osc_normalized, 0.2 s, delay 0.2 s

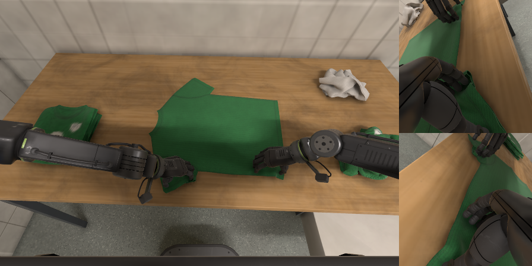R 379 -224 813, 0 0 -100, 14 99 0, 65, tips 12 -2 104, 17 77 105, 3 74 105, -11 75 102, -23 75 91. L 348 64 813, 0 -1 -100, -37 93 -1, 64, tips 12 1 104, 18 -77 105, 3 -74 105, -11 -74 102, -23 -74 92. Base. Head 0 55. Camera 124 -1 1396, 57 0 -82, 0 -100 0

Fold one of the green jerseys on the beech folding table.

[0.005, 0.011, -0.002, 0.000, 0.000, 0.000, 0.79, 0.008, 0.100, -0.032, 0.000, -0.061, -0.009, 0.000, -0.042, -0.006, 0.000, -0.016, 0.000, 0.000, -0.019, -0.001, 0.002, 0.000, -0.003, 0.000, 0.000, 0.000, 0.76, 0.011, -0.115, -0.036, -0.006, 0.067, -0.009, 0.000, 0.044, -0.005, 0.000, 0.009, 0.000, 0.000, 0.015, 0.000, 0.000, 0.000, 0.000, 0.000, 0.000]
